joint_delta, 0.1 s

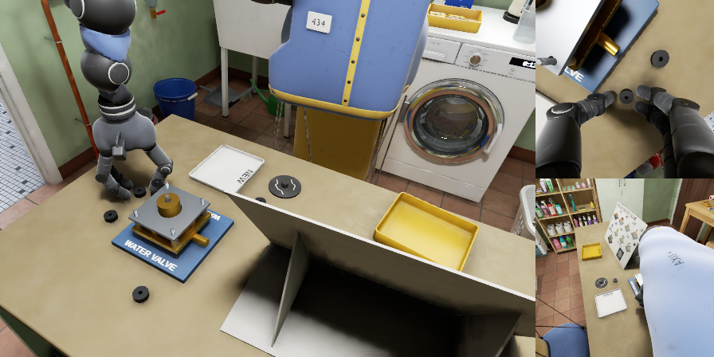R joints 124 45 -128 121 -68 13 -138, 658 -283 28, 0 0 -100, 47 -88 0, 35, tips 0 -30 176, 15 28 178, -15 28 178. Torso joints 582. Camera 1090 160 552, -71 -25 -66, -36 93 3

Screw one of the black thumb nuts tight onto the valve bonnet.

R496501499500502494500493t500503500i500497500m500497500
